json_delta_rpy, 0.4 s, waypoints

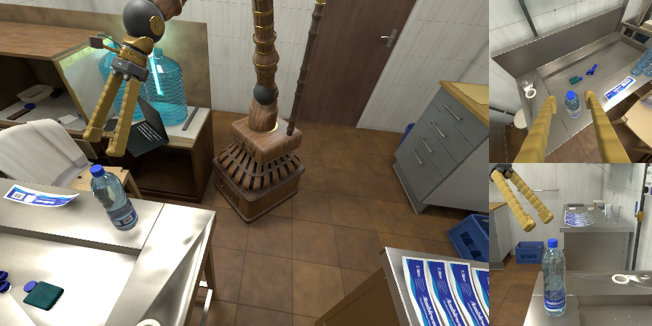R 894 321 335, 61 23 -76, 34 -94 -1, 80. Camera 887 900 721, -46 -56 -69, -80 60 5

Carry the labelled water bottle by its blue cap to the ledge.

{"arm": {"position": {"x": 7.5, "y": -1.7, "z": -6.5}, "rotation": {"roll": -0.5, "pitch": -0.4, "yaw": -0.1}}}
